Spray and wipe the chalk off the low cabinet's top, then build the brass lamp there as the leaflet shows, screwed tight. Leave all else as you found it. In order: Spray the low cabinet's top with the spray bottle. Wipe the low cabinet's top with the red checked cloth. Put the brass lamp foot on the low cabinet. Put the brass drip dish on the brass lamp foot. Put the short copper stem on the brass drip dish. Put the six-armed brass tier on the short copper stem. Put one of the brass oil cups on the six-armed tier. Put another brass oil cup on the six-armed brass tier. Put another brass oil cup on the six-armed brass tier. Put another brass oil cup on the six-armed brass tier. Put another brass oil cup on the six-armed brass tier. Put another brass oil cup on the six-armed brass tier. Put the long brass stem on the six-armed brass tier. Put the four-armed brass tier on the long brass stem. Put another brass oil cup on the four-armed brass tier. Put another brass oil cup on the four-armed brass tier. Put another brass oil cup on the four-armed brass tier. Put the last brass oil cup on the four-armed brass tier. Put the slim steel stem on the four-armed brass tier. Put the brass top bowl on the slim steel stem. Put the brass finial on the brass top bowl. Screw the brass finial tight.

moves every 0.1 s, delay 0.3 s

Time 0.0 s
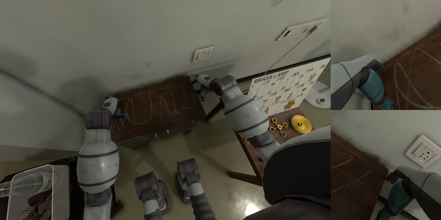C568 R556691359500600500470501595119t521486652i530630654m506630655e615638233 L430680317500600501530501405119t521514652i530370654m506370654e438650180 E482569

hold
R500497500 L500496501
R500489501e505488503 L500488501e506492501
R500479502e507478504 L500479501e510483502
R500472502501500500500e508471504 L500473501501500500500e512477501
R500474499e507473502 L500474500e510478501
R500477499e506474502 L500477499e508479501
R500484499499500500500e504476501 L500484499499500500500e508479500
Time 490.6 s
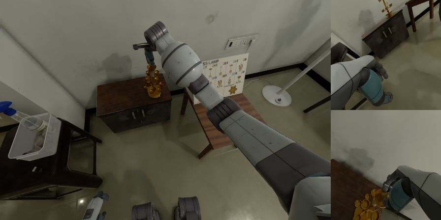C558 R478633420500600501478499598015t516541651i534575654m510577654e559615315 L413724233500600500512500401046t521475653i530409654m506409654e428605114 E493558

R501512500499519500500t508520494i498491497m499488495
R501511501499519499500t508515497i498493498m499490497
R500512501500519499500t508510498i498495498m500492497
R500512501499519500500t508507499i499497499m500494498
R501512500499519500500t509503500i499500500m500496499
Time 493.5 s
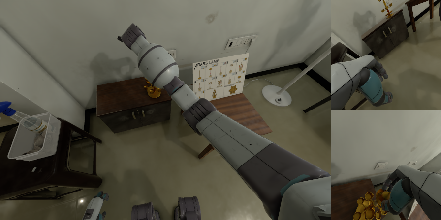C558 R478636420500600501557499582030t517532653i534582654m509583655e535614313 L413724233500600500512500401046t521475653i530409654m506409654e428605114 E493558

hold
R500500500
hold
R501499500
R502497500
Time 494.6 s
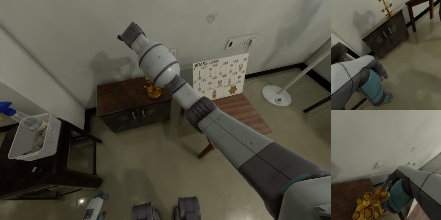C558 R478634420500600500557500582030t521533653i534583654m509583655e536613314 L413724233500600500512500401046t521475653i530409654m506409654e428606114 E493558

hold
Rt500499500i500495500m500494500
Rt500499500i501500500m500494500
Rt500502499i500499499m500499499
Rt502516496i499494498m499495497
Rt503528491i498487496m499489494
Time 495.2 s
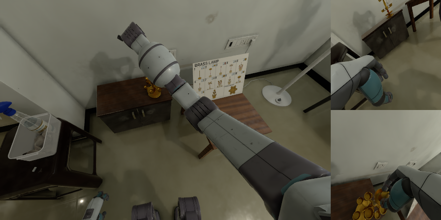C558 R478634420500600501557500582022t521535653i534578655m509577655e536613314 L413724233500600500512500401046t521475653i530409654m506409654e428606114 E493558

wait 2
Rt503525492i498488496
Rt503526491m499488495
Rt503527491i498487496
hold
Rt503528490m499488494
Rt503529489i497486495m499487494
Rt504532488i497485495m499486493
R500500501500501500500t504534487i497484494m499485493
R500500501500505500500
R500500501500509500500e497493506
R500500501500511500500e500489510
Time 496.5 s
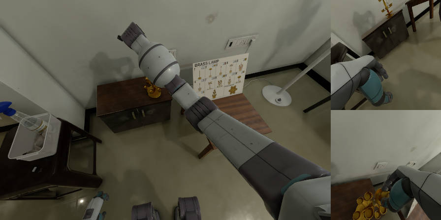C558 R478635419500600500557500582018t521538653i534577654m509575654e536613314 L413724233500600500512500401046t521475653i530409654m506409654e428605114 E493558

R500500500500511500500
R501500500500511500500e497488508
R500500500500512500500e497486509
R501500501500512500500
R501500500500511500500t509534487m499484493e494488508
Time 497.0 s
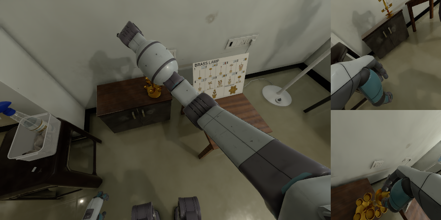C558 R478634420500600501568500574017t518538653i534576654m509575654e535609316 L413724233500600500512500401046t521475653i530409654m506409654e428605114 E493558

R500500500499509500500
R501500500500507500500t512534487e499491506
R500500500500499500500e501501500
hold
hold
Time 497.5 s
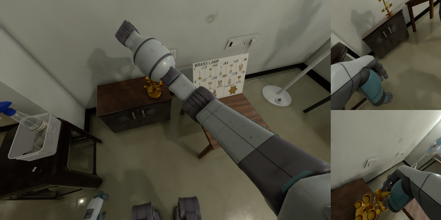C558 R478635420500600501580500560016t516539652i534575654m509576654e533604320 L414724233500600500512500401046t521475653i530409654m506409654e428606114 E493558

R500500500
hold
R500500500500501500500t512534486i496484494
R500500500500504500500e499494503
R500500500500508500500e498488507
R500500500500511500500t513534487m499483492e498484509
R500500500500512500500e496484510
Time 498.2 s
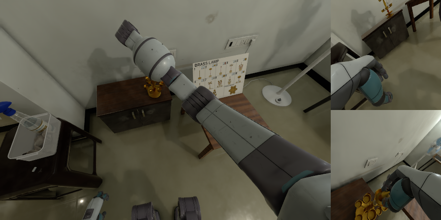C558 R478634420500600501579500561017t517539652i534576654m509576654e533604320 L413724233500600500512500401046t521475653i530409654m506409654e428605114 E493558

R500500500500512500500e496484510
R500500500500512501500e495484510
R500500501499512501500t514534487e494483509
R500500501499512500500e491482508
R499500501500512500500
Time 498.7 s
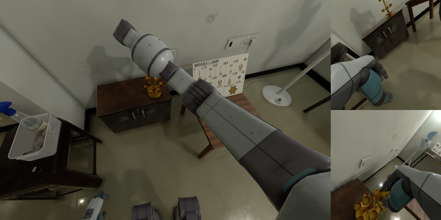C558 R478635420500600502588499548017t517539652i534576654m509576654e532598324 L413724233500600500512500401046t521475653i530409654m506409654e428606114 E493558

R499500501500512500500t515534486e495480508
Re500481509
R501500501500504500500
R501500500
hold
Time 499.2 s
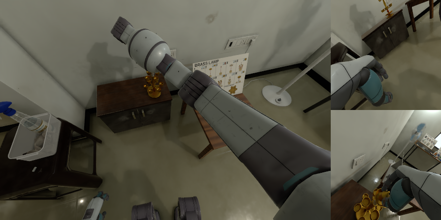C558 R478634420500600501595500530017t517539652i534576654m509576654e529590327 L414724233500600500512500401046t521475653i530409654m506409654e428605114 E493558

Rt515534486
hold
Rt509520494i498490497m499491496
Rt501502500i500499500m500499500
Rt500499500i500501500m500501500
hold
Rt501500500i500501500m500501500
